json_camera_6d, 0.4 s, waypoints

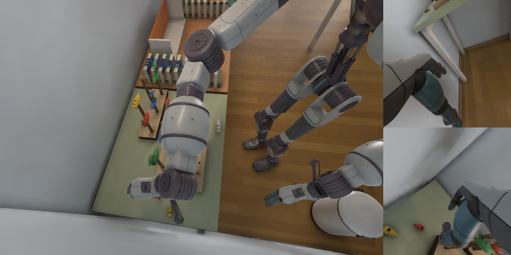R -157 227 722, -2 21 98, -100 3 -3, 21, tips 24 29 133, 25 87 135, 9 54 92. L 426 325 896, 8 46 89, 96 -28 6, 119, tips 21 14 152, 30 -130 154, 6 -130 154. Base. Camera 1627, -8 -46 -89
{"right": {"position": [-0.157, 0.227, 0.722], "rotation": [0.037, 0.977, -0.211, -0.999, 0.031, -0.031], "gripper": 0.021, "thumb": [0.024, 0.029, 0.133], "index": [0.025, 0.087, 0.135], "middle": [0.009, 0.054, 0.092]}, "left": {"position": [0.426, 0.325, 0.896], "rotation": [-0.277, -0.844, 0.459, 0.958, -0.281, 0.061], "gripper": 0.119, "thumb": [0.021, 0.014, 0.152], "index": [0.030, -0.130, 0.154], "middle": [0.006, -0.130, 0.154]}, "base": [0.000, 0.000, 0.000]}

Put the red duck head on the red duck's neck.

{"right": {"position": [-0.149, 0.274, 0.814], "rotation": [0.039, 0.974, -0.223, -0.999, 0.034, -0.028], "gripper": 0.021, "thumb": [0.024, 0.029, 0.133], "index": [0.025, 0.087, 0.135], "middle": [0.009, 0.054, 0.093]}, "left": {"position": [0.425, 0.325, 0.896], "rotation": [-0.277, -0.844, 0.459, 0.958, -0.281, 0.063], "gripper": 0.119, "thumb": [0.021, 0.013, 0.152], "index": [0.030, -0.130, 0.154], "middle": [0.006, -0.130, 0.154]}, "base": [0.000, 0.000, 0.000]}
